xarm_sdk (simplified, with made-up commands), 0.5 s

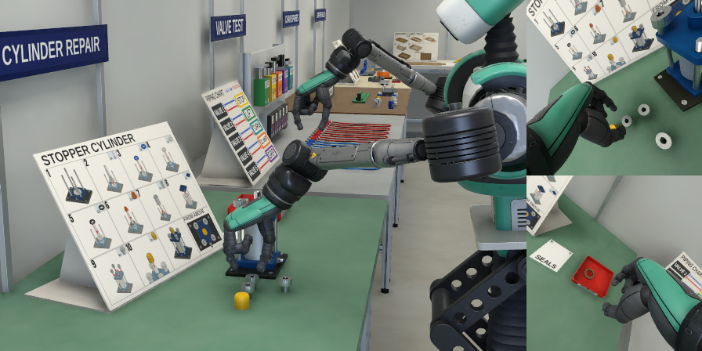R 444 -291 231, 0 0 -100, 100 -1 0, 22, tips 15 22 124, 15 73 126, 7 44 74, -10 40 66, -21 39 59. L 473 275 67, 0 0 -100, -100 0 0, 19, tips 15 -23 124, 15 -71 125, 6 -44 74, -10 -40 66, -21 -39 59. Base. Camera 178 1563 525, 20 -96 -22, -98 -20 0
right.set_servo_cartesian([443.6, -290.8, 231.0, -179.9, -0.2, 89.4])
right.set_gripper_position(192)
right.move_thumb(15.3, 21.6, 124.1)
right.move_index(15.4, 72.7, 125.9)
right.move_middle(6.5, 43.9, 73.7)
right.move_ring(-10.3, 40.5, 65.8)
right.move_little(-21.1, 39.0, 59.3)
left.set_servo_cartesian([472.7, 274.7, 66.8, -179.8, -0.1, -90.1])
left.set_gripper_position(171)
left.move_thumb(15.5, -22.9, 124.3)
left.move_index(15.0, -70.7, 125.4)
left.move_middle(6.3, -43.8, 73.8)
left.move_ring(-9.6, -40.2, 65.7)
left.move_little(-21.3, -38.9, 59.3)
base.move(0.0, 0.0, 0.0)

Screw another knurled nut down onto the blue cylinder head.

right.set_servo_cartesian([443.8, -291.0, 230.8, -179.8, -0.2, 89.4])
right.move_thumb(15.1, 21.1, 124.1)
right.move_index(15.4, 71.8, 125.9)
right.move_middle(6.5, 44.0, 73.6)
right.move_ring(-10.4, 40.6, 65.0)
right.move_little(-21.1, 39.7, 58.5)
left.set_servo_cartesian([473.0, 274.4, 33.5, -179.9, 0.1, -90.2])
left.set_gripper_position(195)
left.move_thumb(15.5, -20.9, 124.3)
left.move_index(15.0, -72.7, 125.4)
left.move_middle(5.9, -43.3, 73.3)
left.move_ring(-9.6, -40.3, 65.8)
left.move_little(-20.8, -38.9, 58.9)
